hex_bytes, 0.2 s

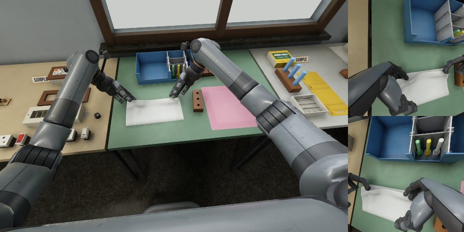R 1 517 473, -56 42 -71, -9 82 56, 62, tips 17 7 124, 27 84 125, 6 86 125, -13 40 66. L -187 521 440, 75 42 -51, 8 -83 -56, 60, tips 17 -8 124, 27 -85 125, 6 -85 125, -13 -40 67. Base. Camera 1362, 0 83 56, 100 0 0

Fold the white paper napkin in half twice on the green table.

7FF80F7FC8008008005538008008008008008008008008008008008008027F0800800800800554800800800800800800800800800800800800800800800
